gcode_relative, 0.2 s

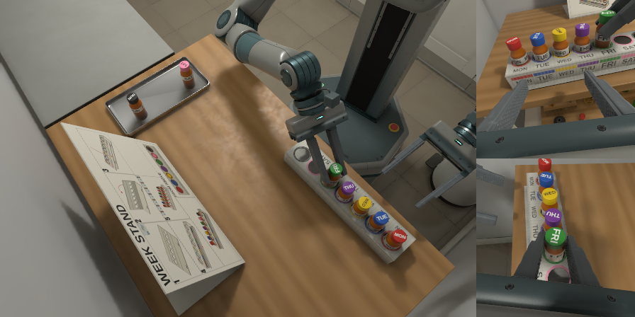R 607 176 88, 27 67 -69, 91 -41 -5, 35. L 519 320 65, 87 -24 -44, -27 -96 0, 96. Base. Camera 981 245 835, -31 -33 -89, -65 76 -5

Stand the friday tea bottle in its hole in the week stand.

T1 G91 G1 X-0.6 Y-0.2 Z-9.0 A0.3 B0.3 C0.0 S11.5
